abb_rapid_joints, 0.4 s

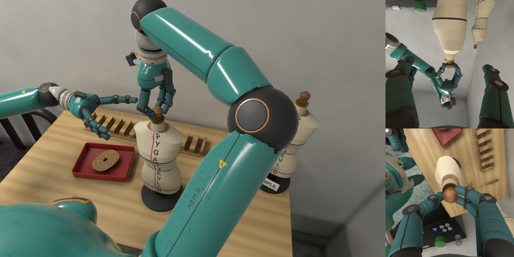R joints 151 55 -104 90 138 -93 75, 403 -90 397, 1 0 -100, 96 -29 0, 17, tips 0 -18 145, 12 17 146, -12 17 146. L joints 65 70 -43 115 -15 36 14, 409 29 337, -5 -100 0, 100 -5 1, 126, tips 0 75 146, 12 -74 147, -12 -74 146. Torso joints 468. Base. Camera -56 -313 834, 69 19 -70, 31 -95 5
T_ROB_R: MoveAbsJ [150.7,55.5,-103.9,89.9,137.6,-92.8,74.7], vmax, fine, tool0;
T_ROB_R: g_MoveTo 17.2;
T_ROB_R: Set_thumb [0.0,-17.8,144.8];
T_ROB_R: Set_index [11.5,16.5,145.9];
T_ROB_R: Set_middle [-11.5,16.5,146.4];
T_ROB_L: MoveAbsJ [65.3,70.2,-43.3,115.4,-15.5,36.3,14.3], vmax, fine, tool0;
T_ROB_L: g_MoveTo 126.1;
T_ROB_L: Set_thumb [0.0,74.9,145.7];
T_ROB_L: Set_index [11.5,-73.5,146.8];
T_ROB_L: Set_middle [-11.5,-74.2,146.4];
Set_torso [468.4];
Set_base [0.0,0.0,0.0];

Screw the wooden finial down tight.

T_ROB_R: MoveAbsJ [151.3,55.3,-104.8,89.8,138.4,-92.7,80.2], vmax, fine, tool0;
T_ROB_R: g_MoveTo 2.5;
T_ROB_R: Set_thumb [0.0,9.9,130.9];
T_ROB_R: Set_index [11.5,-4.9,136.9];
T_ROB_R: Set_middle [-11.5,-6.8,136.3];
T_ROB_L: MoveAbsJ [65.2,70.2,-43.3,115.5,-15.4,36.3,14.3], vmax, fine, tool0;
T_ROB_L: g_MoveTo 125.8;
T_ROB_L: Set_thumb [0.0,74.4,145.7];
T_ROB_L: Set_index [11.5,-73.3,146.9];
T_ROB_L: Set_middle [-11.5,-74.1,146.4];
